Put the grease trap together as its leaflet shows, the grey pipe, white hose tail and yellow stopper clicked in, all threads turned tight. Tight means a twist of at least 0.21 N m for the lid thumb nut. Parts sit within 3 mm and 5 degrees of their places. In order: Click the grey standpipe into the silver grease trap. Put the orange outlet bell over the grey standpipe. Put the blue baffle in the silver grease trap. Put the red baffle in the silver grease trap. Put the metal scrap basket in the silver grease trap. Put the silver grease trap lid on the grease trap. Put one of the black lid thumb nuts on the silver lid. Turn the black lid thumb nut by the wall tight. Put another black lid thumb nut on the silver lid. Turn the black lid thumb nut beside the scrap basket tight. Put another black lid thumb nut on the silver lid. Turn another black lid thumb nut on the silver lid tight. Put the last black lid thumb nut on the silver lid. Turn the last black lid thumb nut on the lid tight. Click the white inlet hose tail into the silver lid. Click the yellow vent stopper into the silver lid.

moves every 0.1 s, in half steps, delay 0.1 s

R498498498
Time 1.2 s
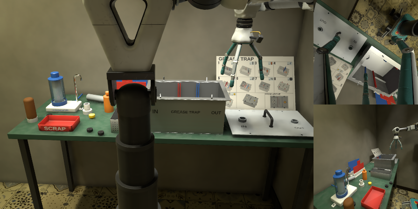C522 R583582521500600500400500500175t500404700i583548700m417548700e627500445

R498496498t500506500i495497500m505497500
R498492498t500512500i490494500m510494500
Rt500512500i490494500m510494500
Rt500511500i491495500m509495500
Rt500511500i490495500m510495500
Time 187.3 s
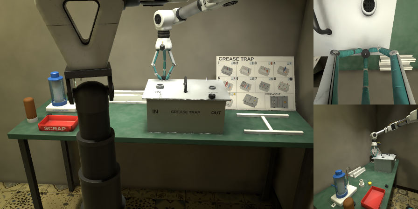C522 R506601588500600500419500559025t500481699i517508699m483510698e565498528

R499496498500410500500m499500500e500498500
R497496497502376501500
R497496497502366501500t500501500
R499496498500362500500
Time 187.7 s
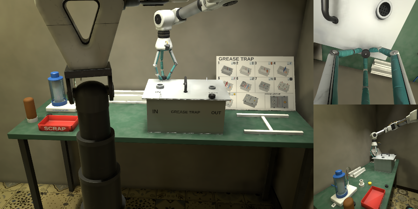C522 R506601588500600500402500522028t500479698i517509699m482509698e565498528

R499496498501362498500e497498503
R499496498501362498500
R497496497500362500500
R499498496500362500500t500499500i502501500
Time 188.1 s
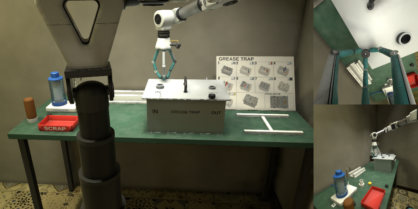C522 R506601588500600500418500443027t500480699i517509699m482510698e565497528

R499498498500362500500i502501500
R499498498500362500500e500500500
R497496497500360500500t500499500i501501500m499501500
R499496498500360500500t500498501m499502501
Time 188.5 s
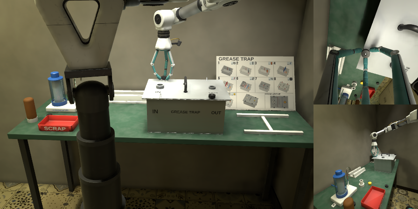C522 R506601588500600500485500401029t500479699i519510699m482510698e565498528

R499496498500362500500m499502501
R499496498500362500500m499501501e502496499
R499496498500362500500
R499496498502362501500
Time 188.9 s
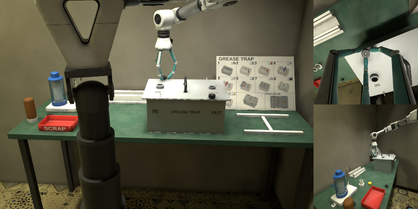C522 R506601588500600500563500422033t500477699i520511699m480512699e565497528

R499496498500362500500
R499498496500362500500t500499500
R499498498500360500500e500498500
R497496497500360500500
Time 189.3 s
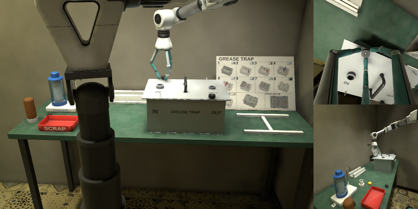C522 R506601588500600500600500493033t500477700i520511699m480512699e565497528

R499496498500362500500
R499496498500362500500
R499498498500362500500
R499496498500362500500e500500500
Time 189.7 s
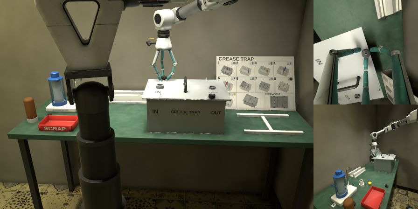C522 R506601588500600500572500569033t500476700i520511699m480512699e565497528

R499496498500362500500
R499496498500362500500
R499496498500368500500t500503500i498499500m502499500
R499498498500406500500t500505500i496498500m504497500
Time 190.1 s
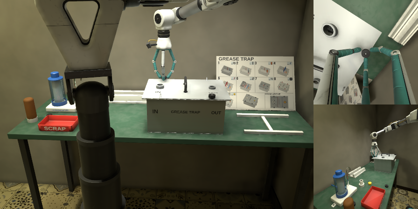C522 R506601588500600500498500600033t500476700i520511699m480512699e565497528

R499498498500450500500t500505500
Rt500505500i497498500m504498500
Rt500501500i496498500m501500500
Rt500503499i497498499m504498499
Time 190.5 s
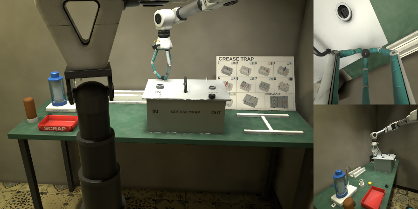C522 R506601588500600500458500591025t500481700i516509699m483509700e565498528

Rt500509497i489494496m512493496
Rt500513496i486492495m516491494
R499498498501508498500
R497496497501546498500e497496503
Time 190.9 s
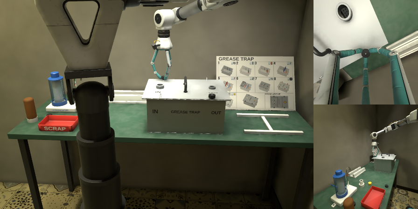C522 R506601588500600500458500591022t500482699i515509699m485509699e565498528

R497496497500590500500m514491495
R497496497500622500500i486493495m513491495
R499496498500636500500
R499496498500638500500e500502500
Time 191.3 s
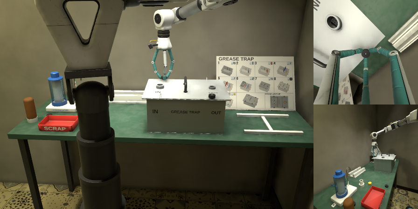C522 R506601588500600500508500600022t500483699i515509699m485509699e565497528

R499498498502640501500
R499498498502638501500t500513496i484491494m516489494
R499496498500638500500t500514495i483491493m517489493e500502500
R499496498500638500500i482490493m518488493
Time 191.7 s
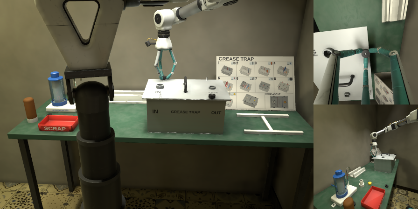C522 R506601588500600500572500569022t500483699i515509699m485509699e565497528

R499496498500640500500
R499496498501640498500t500515495i481490492m519488492e500500500
R499496496500640500500i480489492m520487492
R497496497500638500500
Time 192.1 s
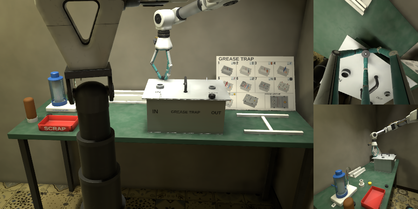C522 R506601588500600500600500494022t500483699i515509699m485509699e565497528

R499496496500638500500e500500500
R499496496500638500500
R497496497500640500500t500513496i483491494m516489493
R497496497500640500500t500511496i485493494m514490494
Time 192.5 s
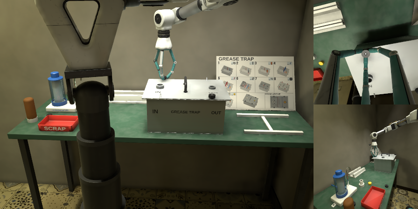C522 R506601588500600500563500422022t500483699i515509699m485509699e565497528

R497496497501640498500t500512496i484492494m515489494e500502500
R499496498501638498500t500514496i482491493m517488493
R497496497500638500500t500513496i484492494m515490494
R499496498500638500500i483491494m517489493e500500500
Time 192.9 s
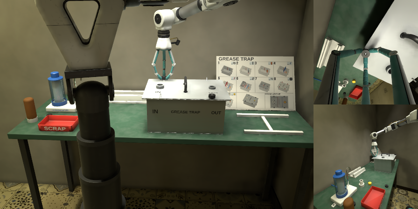C522 R506601588500600500485500401022t500483699i515509699m485508699e565497528

R499496498500640500500
R497496497500640500500
R497498497500640500500t500515495i481490492m519488492
R499496498500638500500t500516495i480489492e500500500
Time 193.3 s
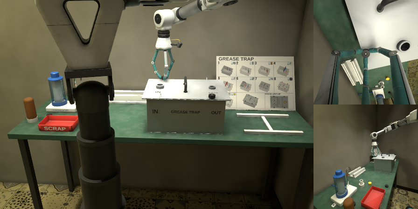C522 R506601588500600500417500444022t500483699i515509699m485508699e565497528

R499496498500638500500
R497496497501638498500m520487492
R497496497501632498500t500512496i485492494m515490494
R499496498500594500500t500504499i495497498m505497498
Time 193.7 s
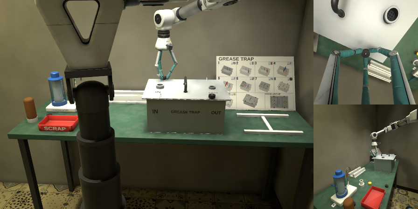C522 R506601588500600500405500533022t500483699i515508699m485508699e565498528

R499496498500550500500t500499500i501500500m499500500
Rt500499500i501501500m499501500
R497496497500496500500t500498500i501501500m498500500
R499498498500456500500t500498500i501501500m498501500e502494499
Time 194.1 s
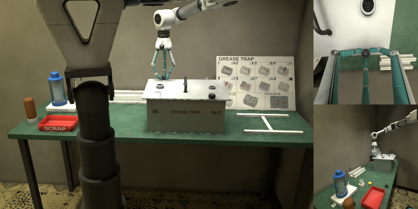C522 R506601588500600500420500560026t500481699i517509699m483510699e565498528

R499498498500410500500t500498500i502502500m498501500
R499498498500378500500m498501500
R499496498500366500500t500499500m498501500
R499496496500362500500t500499500i501501500m499501500
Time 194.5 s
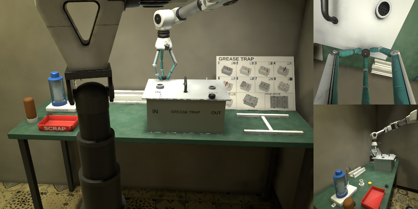C522 R506601588500600500403500523031t500478699i519511699m481511700e564497528

R499496498500362500500t500499500e503498497
R499498496500360500500t500499500
R499498498500362500500
R499498498500362500500
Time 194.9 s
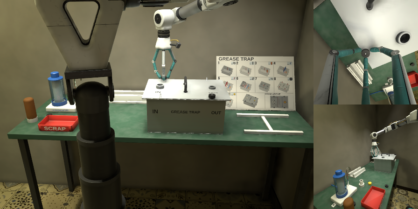C522 R506601588500600500417500445033t500477699i520512699m480512700e565497528

R499498498500362500500e500502500
R499498498502362501500
R497498497502362501500
R499498496500362500500e500498500
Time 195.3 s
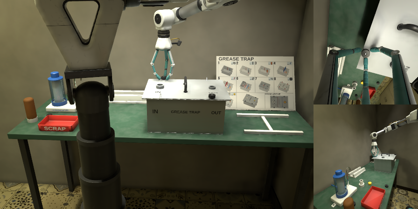C522 R506601588500600500494500400033t500477699i520512699m480512700e565497528

R499496496500360500500
R499496498500360500500
R499496498500362500500
R499498498500362500500
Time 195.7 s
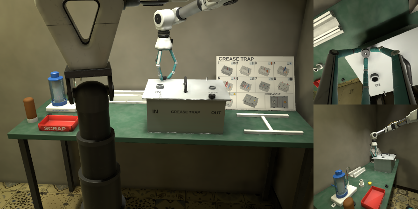C522 R506601588500600500562500422033t500477699i520512699m480512700e565497528

R499498498500362500500e500502500
R499498498502362501500
R497496497502362501500
R499496498500362500500e500500500
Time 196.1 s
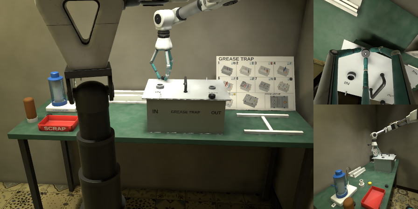C522 R506601588500600500600500492033t500477699i520512699m480512700e565497528

R499496498500360500500
R499496498500360500500
R499498498500362500500
R499498496500362500500e500500500
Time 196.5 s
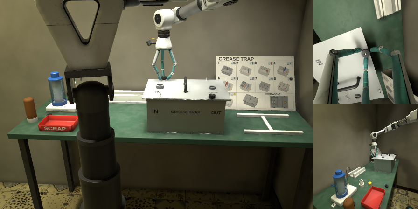C522 R506601588500600500565500576033t500477699i520512699m480512700e565497528

R499498498500362500500
R497496497500362500500
R499498498501368498500t500502500i499499500m502499500
R499498498501406498500t500504500i494496500m504497500
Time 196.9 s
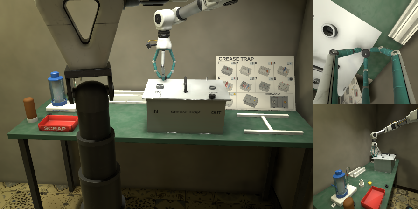C522 R506601588500600500500500600033t500477699i520512699m480512700e565497528

R499498498500450500500t500504500i497498500m504497500
Rt500504500i497498500m504497500
Rt500504500i501500500m501500500
Rt500501500i499499500m503499499
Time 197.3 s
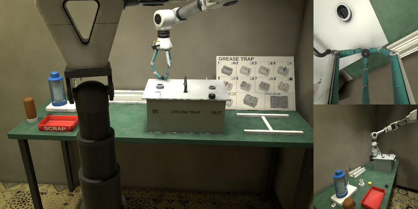C522 R506601588500600500459500591026t500481699i517510699m483509700e565498528

Rt500506498i491494497m511494496
Rt500512496i483490494m518489493
R499496498500508500500t500516494i479488492m522487491
R499496498500546500500t500513496i483491494m518489493e497496503
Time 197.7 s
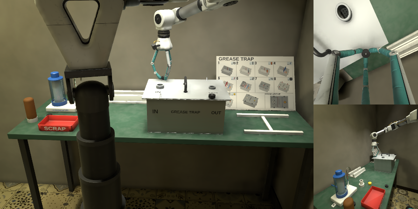C522 R506601588500600500459500591023t500483699i516509699m484509699e565498528

R499496498500590500500t500510497i486493495m515491495
R497496497501622498500t500509497
R497496497501634498500
R499496498500638500500i486494495
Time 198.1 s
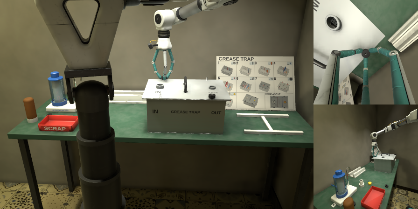C522 R506601588500600500500500600022t500483699i516509699m485509699e565497528

R499496498502640501500t500511497i485493495m515490494e502498499
R499496498502640501500t500510497i486494495m514490494
R499496498500638500500t500511496i484492494m516489493
R499496498500638500500t500510497i486494495m514491495
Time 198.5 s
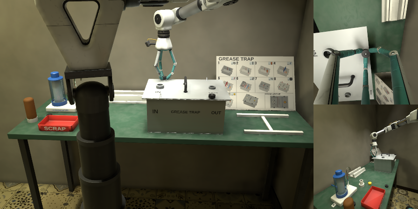C522 R506601588500600500573500568022t500483699i515509699m484508699e565497528

R499496498500638500500
R499496498500638500500e503498497
R499496498500638500500
R499496498500640500500
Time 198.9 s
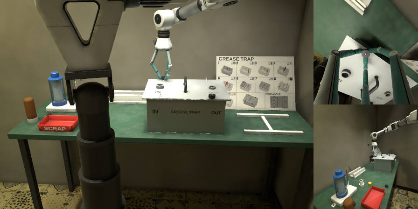C522 R506601588500600500600500493022t500483699i515509699m484508699e565498528

R499496496501640498500
R499496496501638498500t500511497i485493495m515490494
R499496496500638500500t500513496i483492494m518489493e500500500
R499496496500638500500t500515495i481491493m520488492
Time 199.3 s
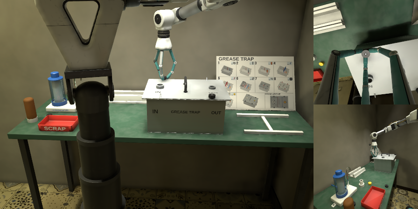C522 R506601588500600500562500422022t500482699i515509699m484508699e565498528

R499496498502640501500t500510496i486494495m514491494
R497496497500638500500t500512496i484493494m516490493
R497496495500638500500t500511497i485493495m516491494e500502500
R497496497500638500500t500510497i486494495m515491494
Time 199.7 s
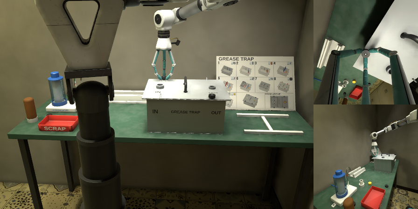C522 R506601588500600500475500403022t500483698i515509699m484508699e565498528

R497496497500638500500t500511497i486493495
R499496498500638500500t500510497i486494495m514491495e500500500
R499496498500640500500t500512496i484493494m516490494
R499496498500640500500t500510497i486494495m514492495
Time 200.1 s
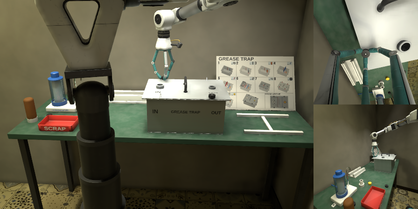C522 R506601588500600500417500444022t500482699i515509699m484508699e565498528

R499496498500640500500t500512496i484492494m517490493
R499496498500638500500t500511497i485493495m515491494e500502500
R499496498500630500500t500509498i488494496m512492496
R497496497500592500500t500503499i496498499m504497499
